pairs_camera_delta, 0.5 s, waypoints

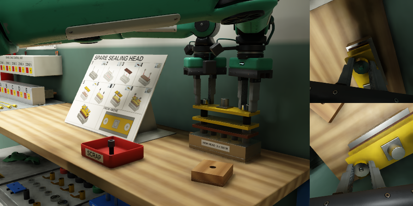R 236 7 793, 0 99 16, -39 -15 91, 29. L 141 -8 889, 1 99 17, 98 -5 20, 29. Base. Camera 278, -1 -99 -17

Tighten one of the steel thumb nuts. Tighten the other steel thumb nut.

R: position x=+1 y=+1 z=-1 rotation rx=-0.3 ry=-40.0 rz=-6.5 grip=+10 | L: position x=+0 y=+0 z=+0 rotation rx=-0.2 ry=-40.2 rz=-7.2 grip=+15
